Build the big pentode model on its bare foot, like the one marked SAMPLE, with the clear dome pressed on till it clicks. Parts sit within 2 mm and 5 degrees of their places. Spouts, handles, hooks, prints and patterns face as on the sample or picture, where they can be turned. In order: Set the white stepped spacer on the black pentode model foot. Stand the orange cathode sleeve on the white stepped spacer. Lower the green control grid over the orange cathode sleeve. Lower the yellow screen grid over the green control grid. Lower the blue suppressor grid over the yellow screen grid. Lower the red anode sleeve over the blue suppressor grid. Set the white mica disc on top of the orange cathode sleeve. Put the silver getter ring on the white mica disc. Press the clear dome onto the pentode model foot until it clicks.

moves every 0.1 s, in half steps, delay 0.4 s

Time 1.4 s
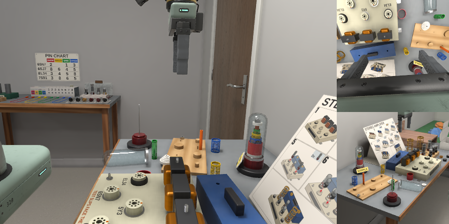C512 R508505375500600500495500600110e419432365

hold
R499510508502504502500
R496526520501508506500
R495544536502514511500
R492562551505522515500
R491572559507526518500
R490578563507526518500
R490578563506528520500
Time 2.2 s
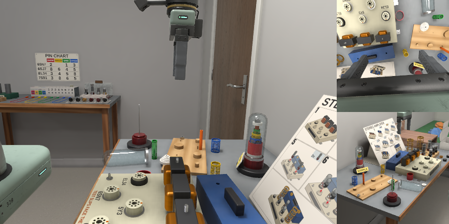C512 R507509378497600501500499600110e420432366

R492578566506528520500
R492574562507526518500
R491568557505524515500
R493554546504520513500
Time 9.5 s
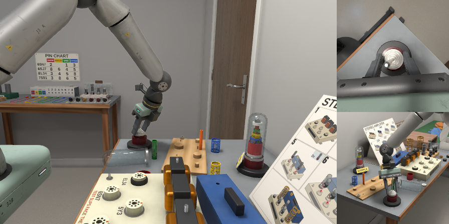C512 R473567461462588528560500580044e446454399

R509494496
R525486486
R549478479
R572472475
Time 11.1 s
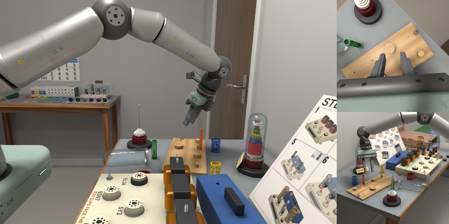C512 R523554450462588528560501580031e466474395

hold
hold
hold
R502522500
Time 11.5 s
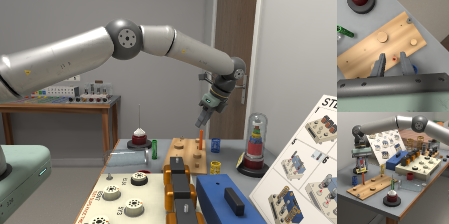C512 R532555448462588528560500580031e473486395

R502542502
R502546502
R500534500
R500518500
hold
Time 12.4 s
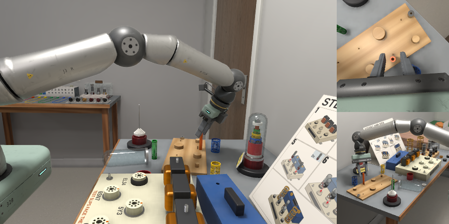C512 R532565449462588528560500580031e474490396

hold
R500496500
R500474500
R496448501
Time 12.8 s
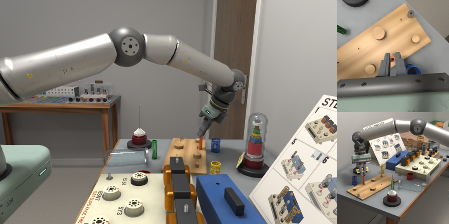C512 R532565449462588528560500580010e474490396

R475434505500494500500
R447430510500486500500
R426432517500482500500
R415436519500478500500
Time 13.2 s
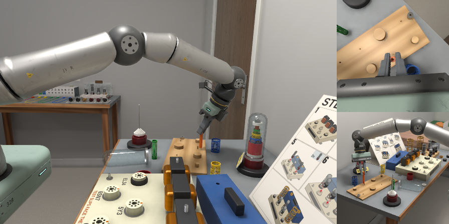C512 R532561449462588528560500580010e474489396

R411440518500478500500e441426509
R407440519500476500500
R407442519500476502500
R409444517500476502500
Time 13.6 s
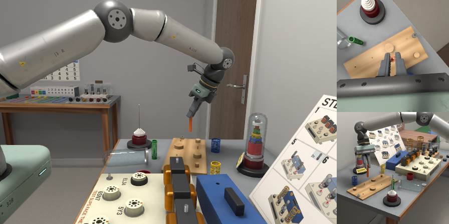C512 R519546451460588524552500586010e466475396

R409444519500476500500
R407444519500476500500
R411450518500478502500
R419460517500480502500
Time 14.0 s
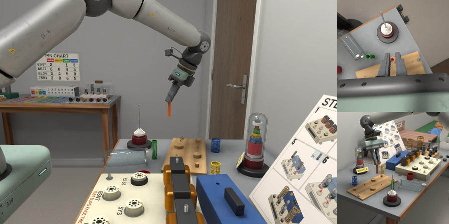C512 R499533455456588517535500594010e453460397

R443484512500486500500
R468506506500492500500
R487512504500496502500
hold
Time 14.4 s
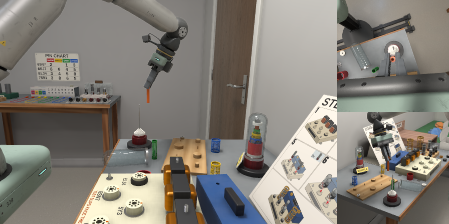C512 R479521459454588509519500598010e441449396

hold
hold
R500512498
R500524498
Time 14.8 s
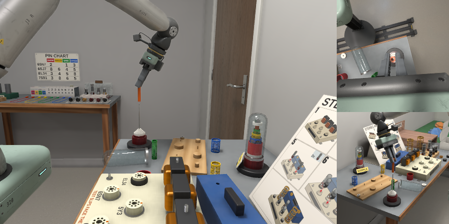C512 R472522460453588506513500599010e437447396

R502532500
R502538500
R500556500
R500572500
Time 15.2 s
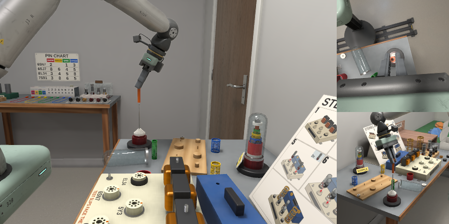C512 R472523460453588506513500599010e437447396

R500578500
R500572500
R500554500
R500532500
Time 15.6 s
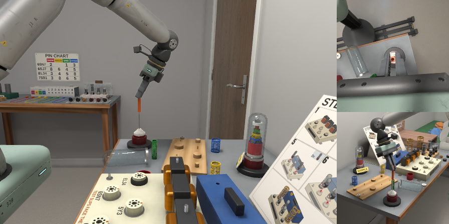C512 R473534460453588506513500599010e439449397

R500514500
R500504500
hold
hold
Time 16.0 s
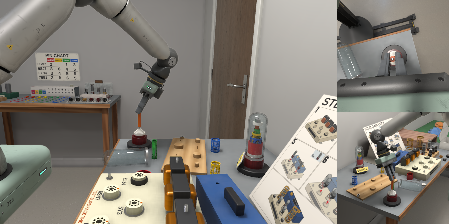C512 R473548460453588506513500599010e443453400

R500502500500500500519
hold
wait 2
R502488500
R508470500
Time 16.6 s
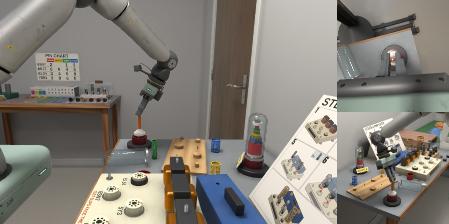C512 R472549460453588506513500599019e444454400

R515450495500498500500
R523434486500494500500
R530442471500486500500
R538472450500476500500
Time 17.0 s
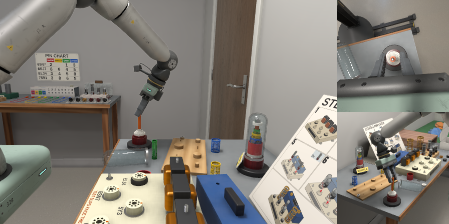C512 R473548460453588506513500599029e444454400

R536510440500468500509
R530542437498466500500
R524562437498468500500
R524572439500468500500
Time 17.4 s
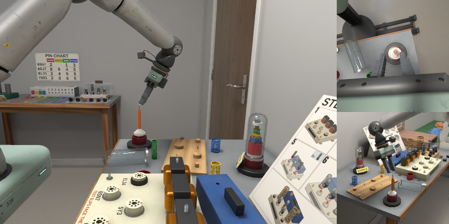C512 R477536457453588504507500600029e443452397

R521570445500470500500
R517568452500474500500
R515556464500480500500
R508542477500488500500
